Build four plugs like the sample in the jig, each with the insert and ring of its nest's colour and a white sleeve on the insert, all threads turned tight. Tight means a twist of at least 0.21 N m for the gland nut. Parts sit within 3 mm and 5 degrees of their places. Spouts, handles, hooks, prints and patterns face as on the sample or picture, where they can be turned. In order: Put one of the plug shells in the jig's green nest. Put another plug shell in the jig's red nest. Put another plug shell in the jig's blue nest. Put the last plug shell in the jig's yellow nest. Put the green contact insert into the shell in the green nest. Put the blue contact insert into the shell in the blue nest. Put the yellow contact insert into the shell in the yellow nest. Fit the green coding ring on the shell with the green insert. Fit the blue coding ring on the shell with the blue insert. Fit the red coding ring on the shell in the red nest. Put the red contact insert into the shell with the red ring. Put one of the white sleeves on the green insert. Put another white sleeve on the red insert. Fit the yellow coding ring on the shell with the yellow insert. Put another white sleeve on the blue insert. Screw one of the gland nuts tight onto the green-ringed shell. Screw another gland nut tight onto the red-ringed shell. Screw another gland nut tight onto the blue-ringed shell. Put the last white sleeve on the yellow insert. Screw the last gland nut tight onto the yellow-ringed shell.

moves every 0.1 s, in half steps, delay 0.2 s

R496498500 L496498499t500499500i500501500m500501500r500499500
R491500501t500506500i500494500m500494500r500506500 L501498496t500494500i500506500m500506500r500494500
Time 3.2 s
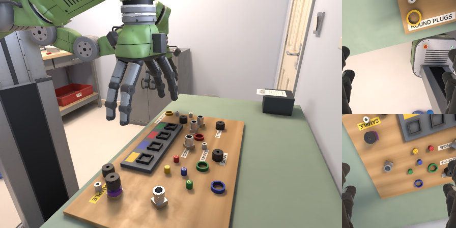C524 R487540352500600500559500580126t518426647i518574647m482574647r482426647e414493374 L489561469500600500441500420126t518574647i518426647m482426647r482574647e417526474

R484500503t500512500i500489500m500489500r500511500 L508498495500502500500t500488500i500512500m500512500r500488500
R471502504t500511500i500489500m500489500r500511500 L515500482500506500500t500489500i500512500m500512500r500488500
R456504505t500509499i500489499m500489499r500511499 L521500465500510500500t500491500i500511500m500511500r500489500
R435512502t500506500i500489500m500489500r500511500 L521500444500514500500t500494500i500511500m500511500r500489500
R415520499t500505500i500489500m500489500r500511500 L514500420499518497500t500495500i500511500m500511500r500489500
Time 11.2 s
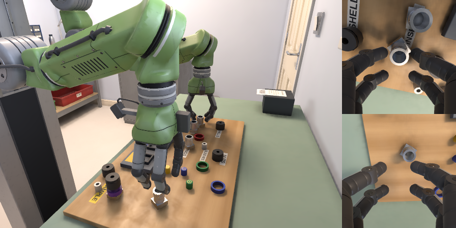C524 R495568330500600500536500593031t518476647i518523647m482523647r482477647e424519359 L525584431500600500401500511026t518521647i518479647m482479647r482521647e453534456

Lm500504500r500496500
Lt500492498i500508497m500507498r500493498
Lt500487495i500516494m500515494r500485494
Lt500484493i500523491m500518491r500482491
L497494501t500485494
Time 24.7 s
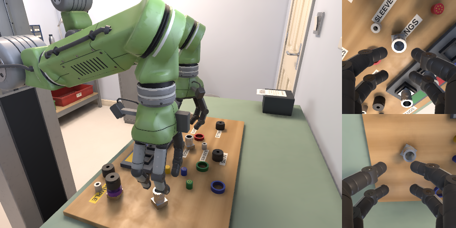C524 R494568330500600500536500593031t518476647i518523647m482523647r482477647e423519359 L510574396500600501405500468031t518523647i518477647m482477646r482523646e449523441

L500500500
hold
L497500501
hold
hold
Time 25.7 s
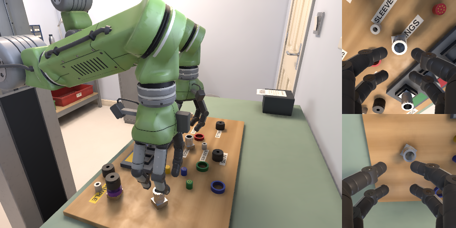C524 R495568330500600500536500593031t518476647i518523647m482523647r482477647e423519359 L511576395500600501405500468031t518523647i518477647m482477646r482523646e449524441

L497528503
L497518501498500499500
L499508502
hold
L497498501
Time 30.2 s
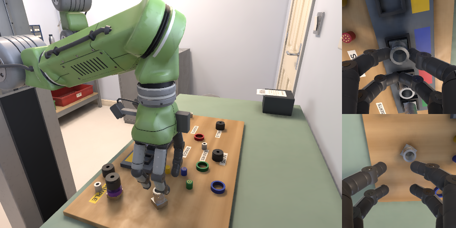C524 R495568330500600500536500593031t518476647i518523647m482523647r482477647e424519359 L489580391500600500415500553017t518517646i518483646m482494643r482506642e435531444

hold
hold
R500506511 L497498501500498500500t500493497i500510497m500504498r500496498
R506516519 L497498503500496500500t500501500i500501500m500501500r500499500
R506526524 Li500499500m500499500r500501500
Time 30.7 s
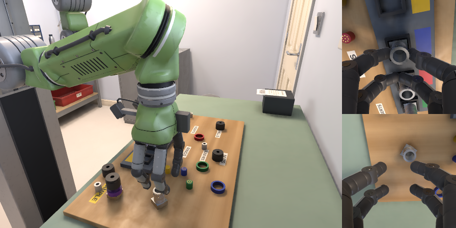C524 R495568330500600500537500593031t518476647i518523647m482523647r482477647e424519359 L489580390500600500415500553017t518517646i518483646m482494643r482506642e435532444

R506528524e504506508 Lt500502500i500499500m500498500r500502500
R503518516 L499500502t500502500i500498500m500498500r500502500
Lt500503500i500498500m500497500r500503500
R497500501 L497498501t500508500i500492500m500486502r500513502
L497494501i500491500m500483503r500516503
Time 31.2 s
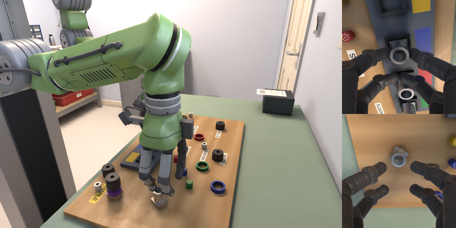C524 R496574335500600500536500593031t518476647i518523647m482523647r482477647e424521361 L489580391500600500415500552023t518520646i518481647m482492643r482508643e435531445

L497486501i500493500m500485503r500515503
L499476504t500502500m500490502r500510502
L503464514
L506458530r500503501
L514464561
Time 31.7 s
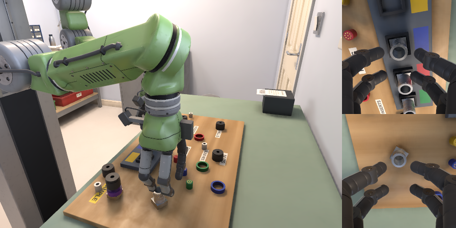C524 R496574335500600500536500593031t518476647i518523647m482523647r482477647e424521361 L489577391500600500415500552039t518527646i518472647m482474646r482526646e435530445

L521476589m500499500
L524484603
L525488605
L525490605
L524492603
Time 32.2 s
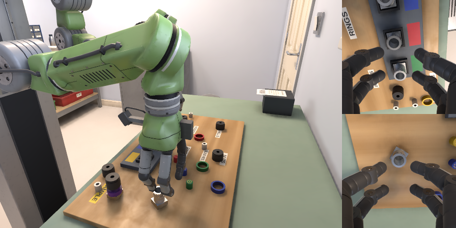C524 R496574335500600500536500593031t518476647i518523647m482523647r482477647e424521361 L494569411500600499415500552040t518528647i518472647m482472646r482528647e433527453

L524494603
L524494603
L523496604
L525496605
L524498603
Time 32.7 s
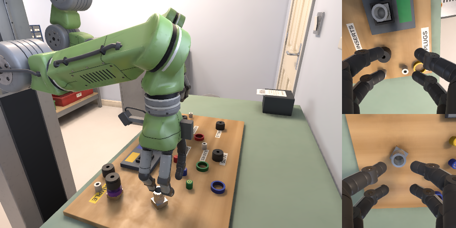C524 R496574335500600500536500593031t518476647i518523647m482523647r482477647e424521361 L501568438499600499415500552040t518528647i518472647m482472646r482528647e431527462

L523500600
L520500590
L517500575
L513502556
L509500540
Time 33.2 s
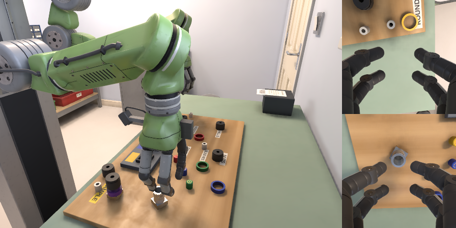C524 R496574335500600500536500593031t518476647i518523647m482523647r482477647e424521361 L507568465499600499415500552040t518528647i518472647m482472646r482528647e433528469

L503500520
L498498506501500498500
hold
hold
hold
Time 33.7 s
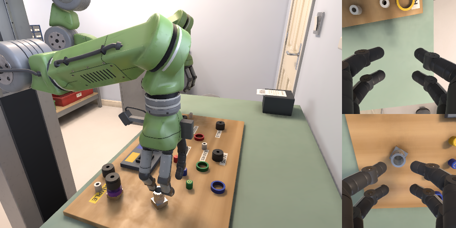C524 R496574335500600500536500593031t518476647i518523647m482523647r482477647e424521361 L509568472500600500415500552040t518528647i518472647m482472646r482528647e435528471

hold
L501498498
hold
hold
L496500499
hold
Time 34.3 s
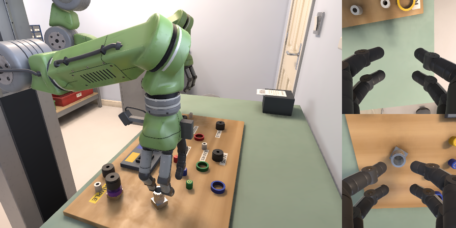C524 R496574335500600500536500593031t518476647i518523647m482523647r482477647e424521361 L509568472500600500415500552040t518528647i518472647m482472646r482528647e436528471

hold
R498514499
R498530499
R498536499
R498534499
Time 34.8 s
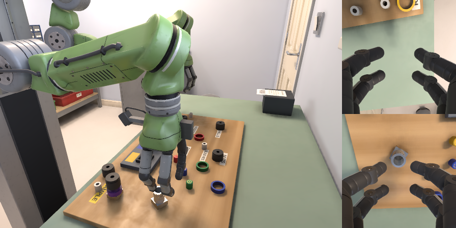C524 R496575335500600500536500593031t518476647i518523647m482523647r482477647e424521361 L509568471500600500415500552040t518528647i518472647m482472646r482528647e435528471

R497526501
R497518501
hold
hold
R498498499
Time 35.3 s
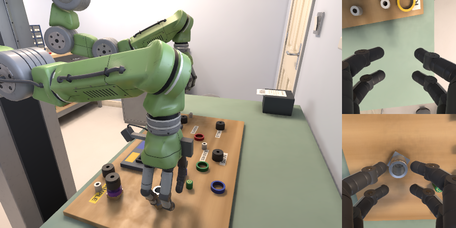C524 R496583335500600500536500593031t518476647i518523647m482523647r482477647e423525361 L509568471500600500415500552040t518528647i518472647m482472646r482528647e435528471

hold
Rt500503500i500497500m500497500r500503500
Rt500508500i500491500m500491500r500509500
Rt500504500i500497500m500497500r500503500
Rt500505499i500492498m500492498r500508498
Rt500509497i500486495m500487495r500513495
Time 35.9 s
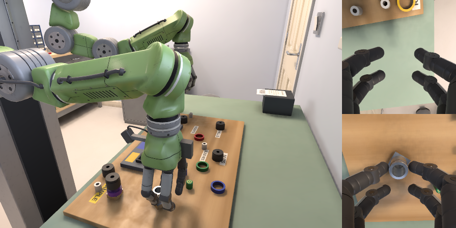C524 R496584335500600500536500593022t518481647i518519647m482519647r482481647e423526361 L509568471500600500415500552040t518528647i518472647m482472646r482528647e435528471

Rt500514495i500479492m500481492r500519492
R497498501i500481492
R496490505t500515494i500480492m500490496r500510496
R494482511500502500500
R487478523500514500500
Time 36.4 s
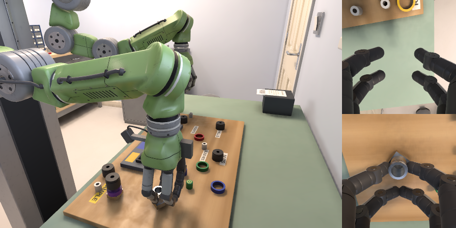C524 R496584335500600500536500593018t518483646i518516646m482506642r482494642e423526361 L509568471500600500415500552040t518528647i518472647m482472646r482528647e435528471

R481478540500528500500
R474472559500544500500
R467470573502558501500
R462472580502570501500
R460476579502576501500
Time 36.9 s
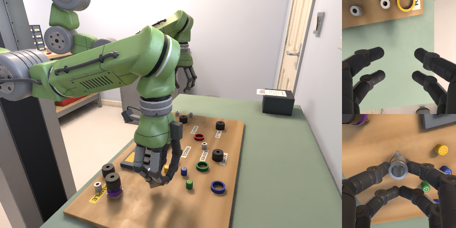C524 R492577345501600499559500581018t518483646i518516646m482506642r482494642e419527365 L509568471500600500415500552040t518528647i518472647m482472646r482528647e435528471

R463480572502572501500
R467488560501562503500 L498498499
R475494546501548503500
R482498532502534501500
R490500516502518501500
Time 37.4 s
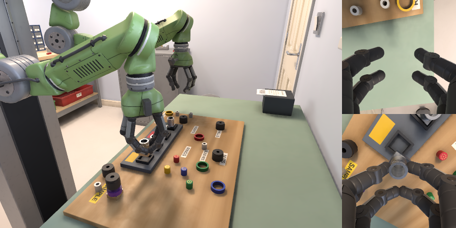C524 R483572364500600500595500532018t518483646i518516646m482506642r482494642e410531373 L509568471500600500415500552040t518528647i518472647m482472646r482528647e435528471

R496500505
hold
hold
R498510499500490500500
R500520500500482500500
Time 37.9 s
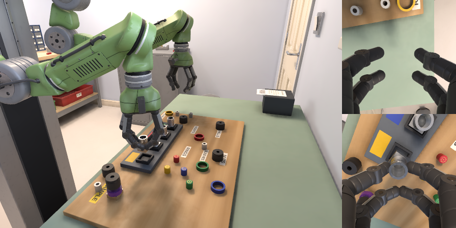C524 R482572367500600500598500520018t518483646i518516646m482506642r482494642e408532374 L509568471500600500415500552040t518528647i518472647m482472646r482528647e435528471

R500522500500486500500
R500518500
R498514499
R498510499
R496508499
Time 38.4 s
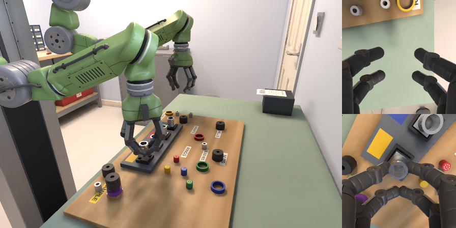C524 R482577367499600500596501529018t518483646i518516646m482506642r482494642e408534374 L509568471500600500415500552040t518528647i518472647m482472646r482528647e435528471

R498508499
R497508501
R497508501
hold
R498500499
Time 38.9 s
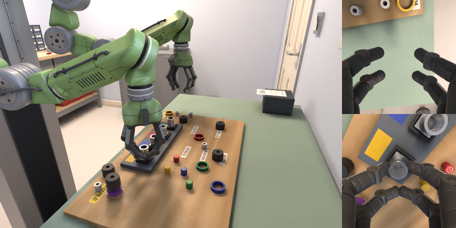C524 R482580367500600500596500529018t518483646i518516646m482506642r482494642e408536374 L509568471500600500415500552040t518528647i518472647m482472646r482528647e435528471

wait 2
R498500499500498500500t500508497i500490497m500496498r500504498
R498500499500496500500t500501500i500499500m500499500r500501500
Rt500499500i500501500m500501500r500499500
Rt500498500i500501500m500502500r500498500
Rt500498500i500502500m500502500r500498500
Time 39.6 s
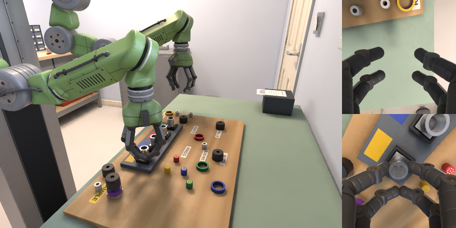C524 R482580367500600500595500530019t518483646i518517647m482506643r482494643e408536375 L509568471500600500415500552040t518528647i518472647m482472646r482528647e435528471

Rt500497500m500503500r500497500
R498498499t500495500i500505500m500510502r500490502
R498494499t500497500i500504500m500512503r500488503
R498486499m500511503r500489503
R498474499m500508502r500492502
R504458495
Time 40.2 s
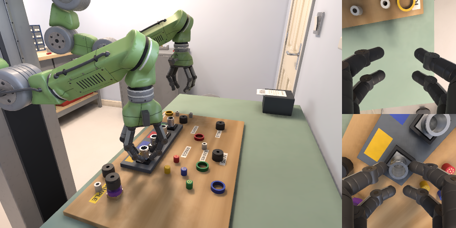C524 R482580367500600500595500531030t518477647i518522647m482515644r482485644e408536374 L509568471500600500415500552040t518528647i518472647m482472646r482528647e435528471

R514450486
R541464464500498500500
R568488444e567468474
R581510432
R580522433
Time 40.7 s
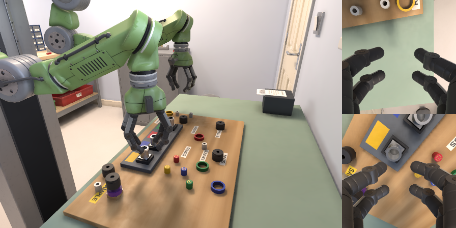C524 R486571363500600500595500531031t518477647i518523647m482523646r482477646e413530373 L509568471500600500415500552040t518528647i518472647m482472646r482528647e435528471

R571524441499500497500
R557520450
R541514464
R527510474
R514506486
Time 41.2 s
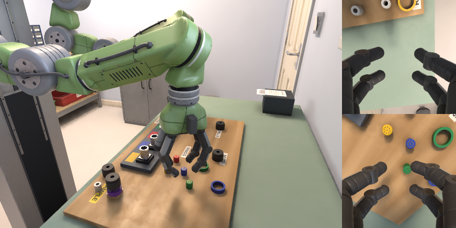C524 R506576347498600500595501532031t518477647i518524647m482523646r482477646e432524365 L510568471500600500415500552040t518528647i518472647m482472646r482528647e435528471

hold
hold
hold
R497514501t500503500i500497500m500498500r500502500
R497528501t500503499i500496499m500497499r500503499
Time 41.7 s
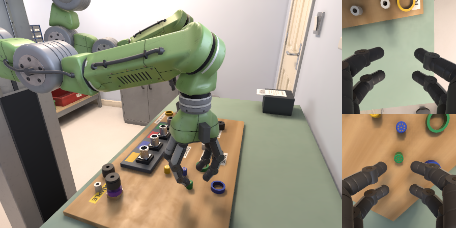C524 R511577344499600500595501532031t518477647i518523647m482523646r482477646e436522363 L509568471500600500415500552040t518528647i518472647m482472646r482528647e435528471

R496534500t500507498i500489497m500490498r500510498
R496534500t500501500i500498500m500499500r500501500
R498528499t500505499i500493498m500494499r500506499
R498518499t500498501i500504501m500503501r500497501
Ri500503501
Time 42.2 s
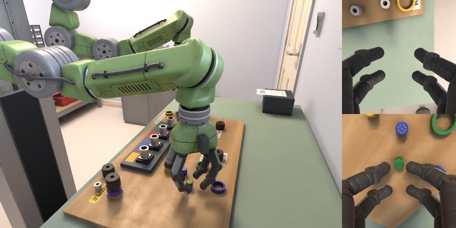C524 R510584344500600500595501532019t518482645i518516645m482517645r482483645e435525363 L509568471500600500415500552040t518528647i518472647m482472646r482528647e435528471

hold
Rm500502501r500498501
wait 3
Rt500504500i500495500m500495500r500505500
hold
Rt500504500i500495500m500495500r500505500
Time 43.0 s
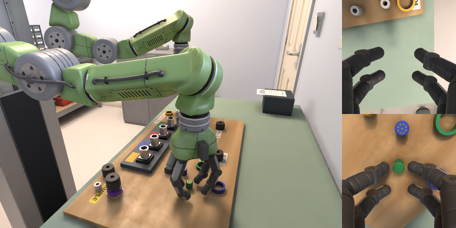C524 R511587344500600500595500532023t518480646i518519647m482520647r482480647e435526363 L509568471500600500415500552040t518528647i518472647m482472646r482528647e435528471

Rt500504500i500495500m500495500r500505500
Rt500502500i500497499m500497499r500503499
Rt500505498i500492497m500492497r500508497
Rt500508497i500487495m500489495r500511495
Rt500509496m500489495r500511495
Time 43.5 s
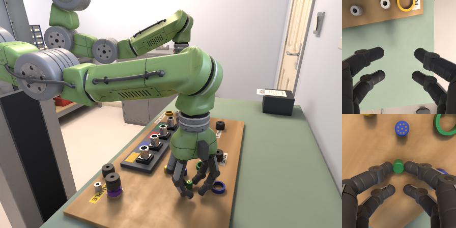C524 R511587344500600500595500532013t518485647i518514647m482513646r482487646e435526363 L509568471500600500415500552040t518528647i518472647m482472646r482528647e435528471

R497494501t500509497i500487495m500492497r500508497
R497484503
R495472513501498498500
R493464530
R489460553500496500500
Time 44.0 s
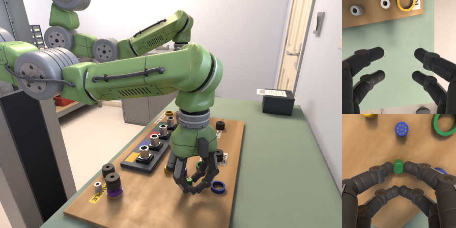C524 R510585344500600500595500532011t518486646i518513646m482506644r482494644e435526363 L509568471500600500415500552040t518528647i518472647m482472646r482528647e435528471

R485460575499494502500
R484464590500494500500e489494541
R483470598500494500500e489494543
R483474598500492500500
R483478598501492503500
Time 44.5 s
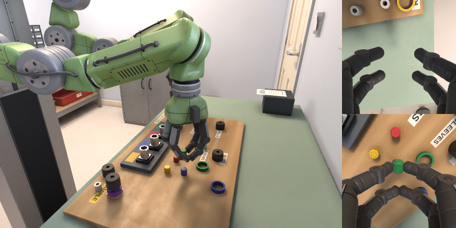C524 R508575363501600499593499536011t518486646i518513646m482506644r482494644e432525370 L509568471500600500415500552040t518528647i518472647m482472646r482528647e435528471

R485480599502494501500
R485482599502494501500
R482486600502492501500
R482486600500492500500
R483490592500492500500
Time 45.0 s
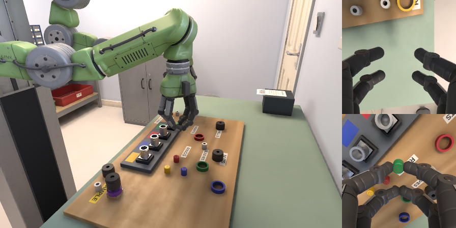C524 R504570390500600500591500542011t518486646i518513646m482506644r482494644e429525382 L509568471500600500415500552040t518528647i518472647m482472646r482528647e435528471

R485494582502494501500
R487498564502496501500
R490498545502496501500
R495498526
R497500509
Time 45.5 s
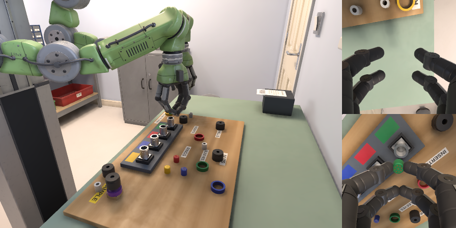C524 R500568412500600500588500547011t518486646i518513646m482506644r482494644e428525392 L509568472500600500415500552040t518528647i518472647m482472646r482528647e435528471

hold
R496498499
R496498499
hold
hold
R497498497
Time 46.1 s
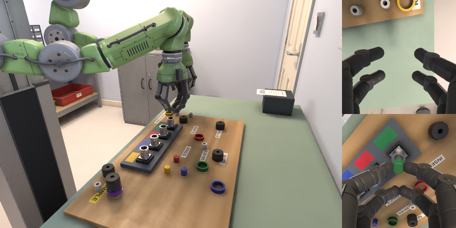C524 R500568414500600500588500548011t518486646i518513646m482506644r482494644e428525393 L509568471500600500415500552040t518528647i518472647m482472646r482528647e435528471

hold
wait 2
R496508499
R496518499
R498520499
R498518499
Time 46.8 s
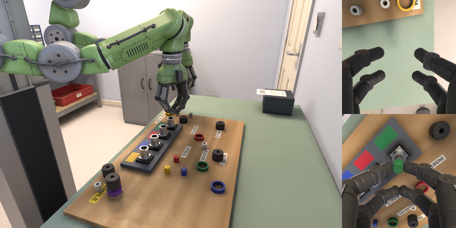C524 R500570414500600500588500548011t518486646i518513646m482506644r482494644e428525393 L509568471500600500415500552040t518528647i518472647m482472646r482528647e435528471

R498512499
R496512499
R496510499
R496512499
R498508499t500510496
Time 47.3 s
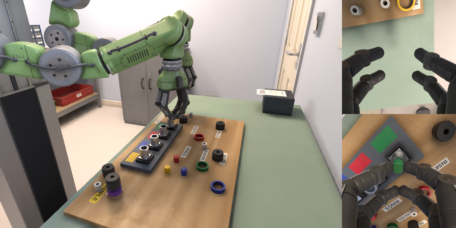C524 R500574414500600500588500548011t518486646i518513646m482506644r482494644e428528393 L509568471500600500415500552040t518528647i518472647m482472646r482528647e435528471

Re497496501
hold
hold
R497498497498498499500t500507497i500491497m500496498r500504498
R497498497498496499500t500502499i500497499m500499499r500501499
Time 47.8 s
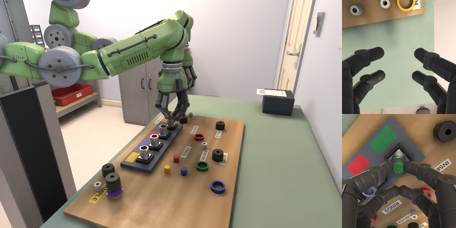C524 R500576414500600500588500548011t518486646i518513646m482506644r482494644e427528393 L509568471500600500415500552040t518528647i518472647m482472646r482528647e435528471

Rt500499500i500501500m500501500r500499500
Rt500499500m500501500r500499500
Rt500498500i500501500m500502500r500498500
Rt500498500i500502500m500503500r500497500
R498498499t500495500i500505500m500507501r500493501
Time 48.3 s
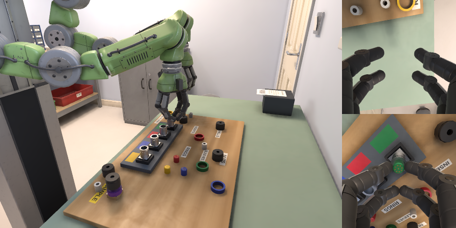C524 R500576414500600499587500549014t518485647i518515647m482508644r482492644e427528393 L509568471500600500415500552040t518528647i518472647m482472646r482528647e435528471

R498496499t500496500m500509502r500491502
R497488497m500508502r500492502
R498482489m500506502r500494502
R502482471503498499500m500504501r500496501
R505486451500494500500
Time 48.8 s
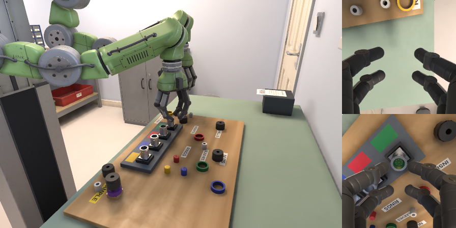C524 R500574413500600499587500549024t518480647i518520647m482517645r482483645e427528393 L509568471500600500415500552040t518528647i518472647m482472646r482528647e435528471

R509492429500492500500
R511500412500492500500
R512504404500490500500
R514506405500488500500
R513508407500488500500
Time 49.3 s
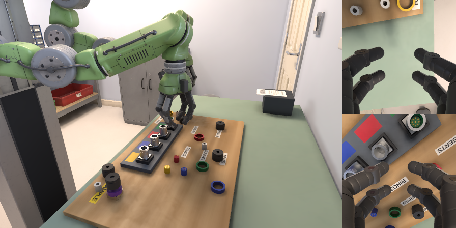C524 R503572396500600500584500554024t518480647i518520647m482520646r482480646e428527386 L509568471500600500415500552040t518528647i518472647m482472646r482528647e435528471

R512510409498488499500
R512510409498488499500
R512510411500488500500
R510510416500488500500
R508508431499490497500
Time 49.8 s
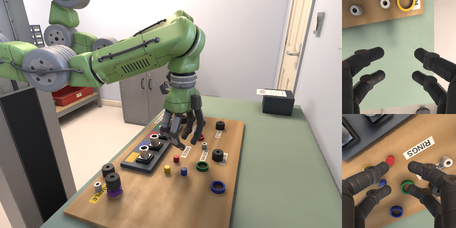C524 R507575371500600500577500564024t518480647i518520647m482520646r482480646e431526376 L509568471500600500415500552040t518528647i518472647m482472646r482528647e435528471

R506504449499494497500
R502502465498496499500
R500500483
R498500495
hold
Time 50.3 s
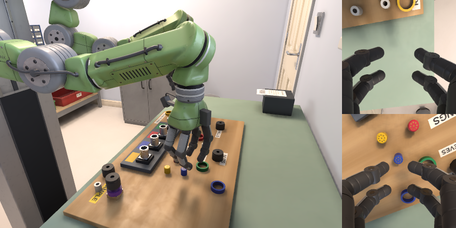C524 R509577357500600500572500569024t518480647i518520647m482520646r482480646e433524369 L509568471500600500415500552040t518528647i518472647m482472646r482528647e435528471

hold
hold
hold
R497498501
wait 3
R498512499
R498528499
R498536499
